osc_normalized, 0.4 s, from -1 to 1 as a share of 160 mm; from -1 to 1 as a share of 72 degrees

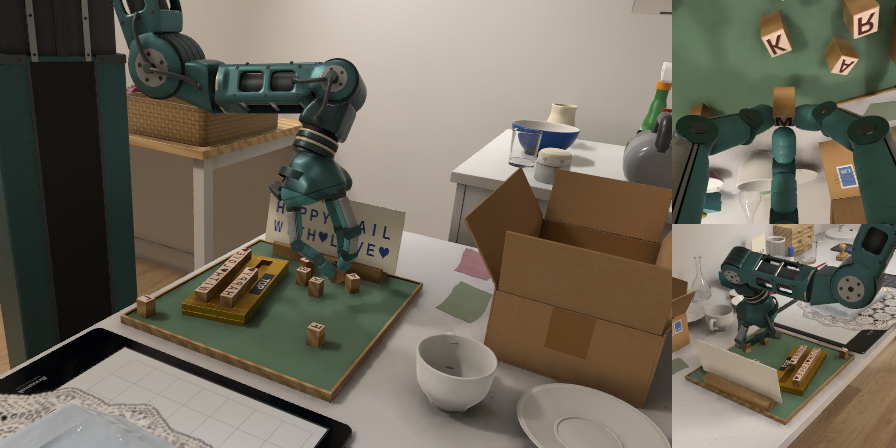R 475 116 77, 43 5 -90, 52 80 29, 10, tips 0 -16 153, 14 8 152, -6 4 149. Base. Camera 923 -443 399, -60 72 -35, 75 65 8

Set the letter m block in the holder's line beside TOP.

[-0.227, -0.017, 0.017, 0.253, -0.004, -0.497, 1.00, 0.000, 0.000, 0.000, 0.000, 0.000, 0.000, 0.000, 0.007, 0.003, 0.000, 0.000, 0.000]
